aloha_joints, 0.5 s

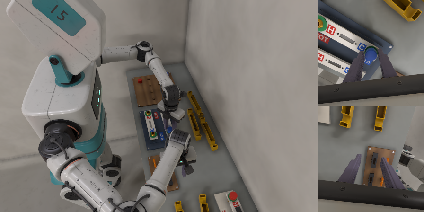R joints 89 50 -95 111 -93 85 -36, 428 -217 108, 0 0 -100, -99 -12 0, 53. L joints 80 23 -93 96 -99 84 -61, 441 61 59, 0 0 -100, 71 -70 0, 37. Torso joints 387. Base. Camera 325 -643 991, 6 68 -73, 99 -10 -2
[1.402, 0.393, -1.625, 1.670, -1.736, 1.471, -1.057, 0.29, 1.545, 0.880, -1.653, 1.930, -1.621, 1.482, -0.635, 0.41, 0.387, 0.000, 0.000, 0.000]

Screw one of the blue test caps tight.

[1.364, 0.397, -1.577, 1.671, -1.765, 1.504, 0.103, 0.29, 1.544, 0.879, -1.653, 1.930, -1.621, 1.481, -0.635, 0.41, 0.388, 0.000, 0.000, 0.000]
